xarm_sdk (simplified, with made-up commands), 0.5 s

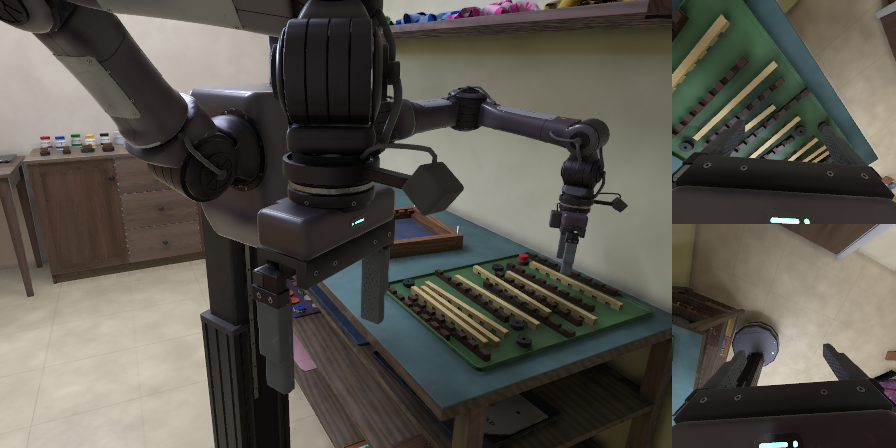R 433 -359 389, 0 0 -100, 0 -100 0, 110. L 442 487 162, 0 -10 -100, 30 -95 9, 110. Base. Camera 643 -621 608, -58 74 -34, 79 62 0
right.set_servo_cartesian([433.0, -358.8, 388.8, -179.9, 0.1, 0.0])
right.set_gripper_position(850)
left.set_servo_cartesian([442.5, 486.7, 161.9, 174.6, 1.7, 17.1])
left.set_gripper_position(850)
base.move(0.0, 0.0, 0.0)

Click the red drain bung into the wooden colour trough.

right.set_servo_cartesian([432.8, -357.8, 389.5, -179.9, 0.2, 0.0])
left.set_servo_cartesian([325.8, 674.3, 117.7, 177.5, 1.6, 50.7])
base.move(-0.1, 0.1, 0.0)
